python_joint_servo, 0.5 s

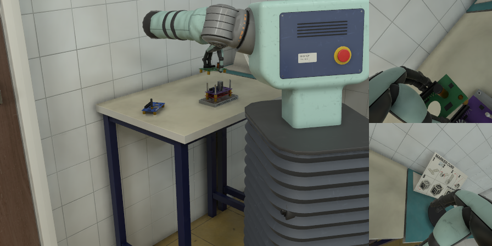R joints 119 67 -80 120 -126 98 -129, 466 -116 342, 0 0 -100, 100 0 0, 81, tips 13 -10 103, 18 89 104, 3 90 105. L joints 80 54 -73 113 88 -119 149, 516 167 127, 0 -1 -100, -84 -54 0, 52, tips 13 -8 105, 20 -73 106, 5 -72 106. Torso joints 233. Base. Camera -1173 511 563, 93 -12 -36, -14 -99 -3
right.servo_j([2.077, 1.171, -1.395, 2.091, -2.207, 1.706, -2.253])
right.gripper.move(0.081)
right.move_thumb(0.013, -0.010, 0.103)
right.move_index(0.018, 0.089, 0.104)
right.move_middle(0.003, 0.090, 0.105)
left.servo_j([1.391, 0.937, -1.274, 1.978, 1.538, -2.072, 2.596])
left.gripper.move(0.052)
left.move_thumb(0.013, -0.008, 0.105)
left.move_index(0.020, -0.073, 0.106)
left.move_middle(0.005, -0.072, 0.106)
torso.move(0.233)
base.move(0.000, 0.000, 0.000)

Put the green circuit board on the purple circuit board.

right.servo_j([2.077, 1.172, -1.395, 2.092, -2.207, 1.705, -2.253])
left.servo_j([1.439, 0.866, -1.344, 1.981, 1.639, -2.176, 2.811])
left.gripper.move(0.038)
left.move_thumb(0.013, -0.011, 0.105)
left.move_index(0.020, -0.072, 0.106)
left.move_middle(0.005, -0.071, 0.106)
